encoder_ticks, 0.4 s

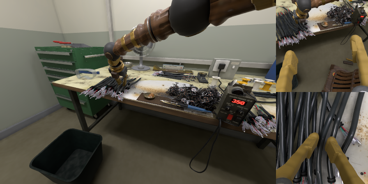R joints 88 5 63 42 78 59 91, 703 -156 795, 43 -24 -87, -66 -75 -12, 14. L joints 159 49 20 123 13 -27 116, 430 143 1073, 28 -83 -49, -80 -48 35, 100. Torso joints 331. Camera 172 -36 1004, 82 -35 -45, -39 -92 1
3051,2104,2763,2521,2939,2724,3079,14,3852,2611,2275,3444,2198,1739,3366,100,331

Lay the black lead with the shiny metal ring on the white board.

3050,2103,2764,2518,2941,2725,3075,1,3852,2611,2275,3444,2198,1739,3366,100,331
